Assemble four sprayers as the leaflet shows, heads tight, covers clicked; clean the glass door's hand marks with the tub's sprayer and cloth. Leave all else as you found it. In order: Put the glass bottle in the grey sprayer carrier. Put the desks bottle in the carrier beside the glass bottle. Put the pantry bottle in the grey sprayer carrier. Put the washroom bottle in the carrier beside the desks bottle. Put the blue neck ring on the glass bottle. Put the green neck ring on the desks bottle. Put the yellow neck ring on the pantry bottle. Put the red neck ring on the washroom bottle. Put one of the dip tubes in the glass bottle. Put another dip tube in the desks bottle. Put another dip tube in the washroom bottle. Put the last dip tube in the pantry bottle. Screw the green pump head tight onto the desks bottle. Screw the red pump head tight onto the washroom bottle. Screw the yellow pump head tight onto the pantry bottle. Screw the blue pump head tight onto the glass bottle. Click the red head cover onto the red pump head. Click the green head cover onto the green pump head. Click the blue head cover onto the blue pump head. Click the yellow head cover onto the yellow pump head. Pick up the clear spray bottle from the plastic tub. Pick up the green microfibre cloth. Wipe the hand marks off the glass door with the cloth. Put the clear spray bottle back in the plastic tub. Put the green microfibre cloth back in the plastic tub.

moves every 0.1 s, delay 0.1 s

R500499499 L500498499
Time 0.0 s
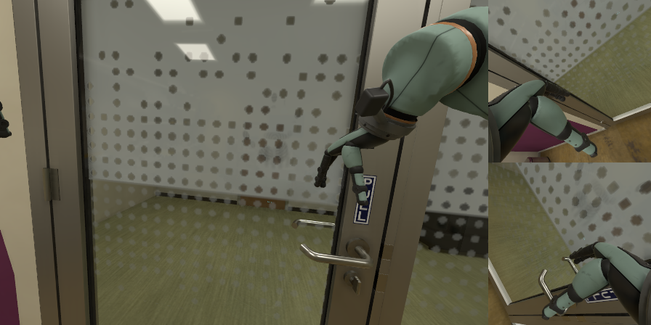C507 R543517324500600500481500598081t513490603i518589604m503590605e603509265 L422500294500600500520500402080t513510603i518411604m503410605e394510231 E488487

B500500501
B500500504
L501499498 B500500508
R500498498 L500499498 B500500511
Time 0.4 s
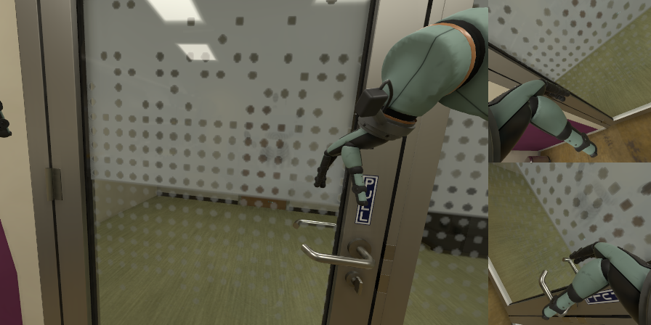C507 R543517324500600500480500598081t513490603i518589604m503590605e603509265 L422500294500600500520500402080t513510603i518411604m503410605e394510232 E488487

B500500515
B500500519
B500500523
B500500527
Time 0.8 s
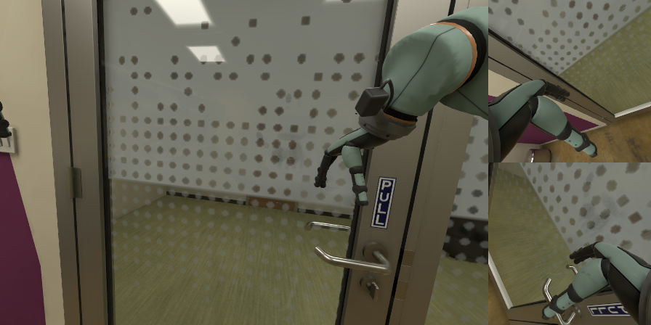C507 R543517324500600500480500598081t513490603i518589604m503590605e603509264 L422500294500600500520500402080t513510603i518411604m503410605e394510233 E488487

B500500531
B500500534
B500500537
B500500541
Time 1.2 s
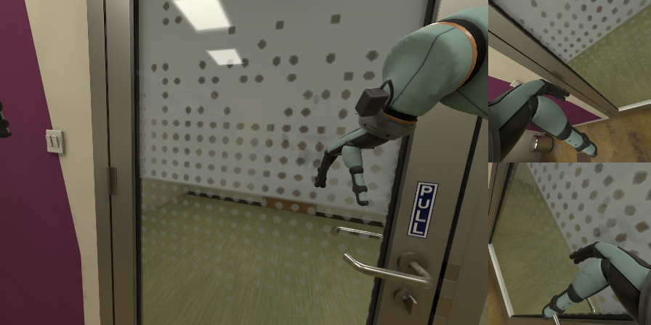C507 R543517324500600500480500598081t513490603i518589604m503590605e604509264 L422500294500600500520500402080t513510603i518411604m503410605e394510233 E488487

B500500544
B500500547
B500500551
B500500554
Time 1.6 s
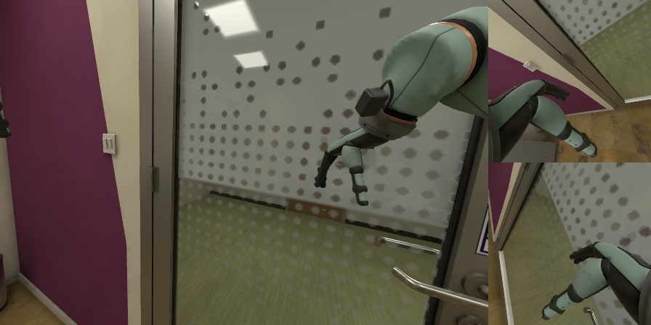C507 R543517324500600500480500598081t513490603i518589604m503590605e604509263 L422500294500600500520500402080t513510603i518411604m503410605e395510234 E488487

B500500557
B500500560
B500500562
B500500564
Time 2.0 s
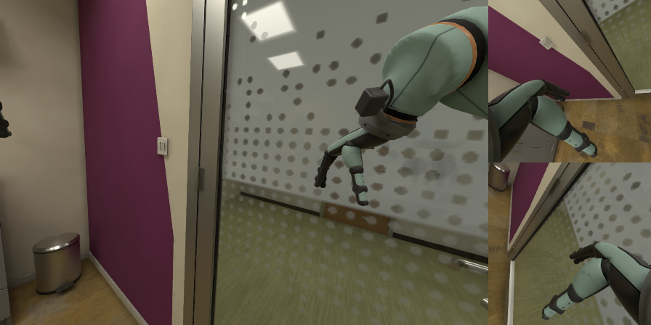C507 R543517324500600500480500598081t513490603i518589604m503590605e605509263 L422500294500600500520500402080t513510603i518411604m503410605e395510234 E488487

B500500567
B500500570
B500500572
B500500573
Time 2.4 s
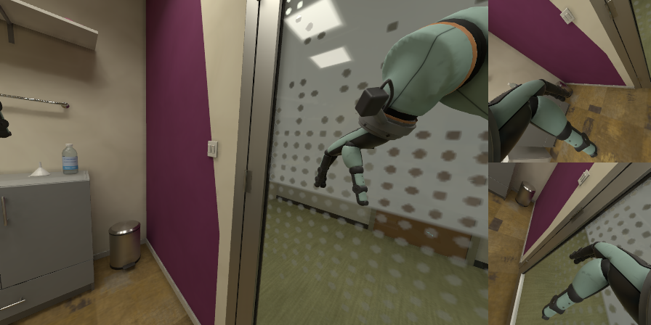C507 R543517324500600500480500598081t513490603i518589604m503590605e605509262 L422500294500600500520500402080t513510603i518411604m503410605e395510235 E488487

B500500575
B500500578
B500500579
B500500580
